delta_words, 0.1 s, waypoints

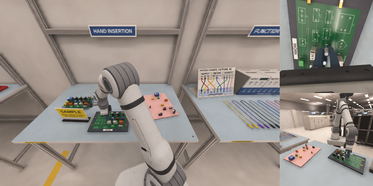R -258 610 471, 0 100 0, -22 0 98, 14. Base. Head -17 38. Camera 658, 0 61 79, 100 0 0

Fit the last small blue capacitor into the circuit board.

R down 8 close 14 B501500499 E501500
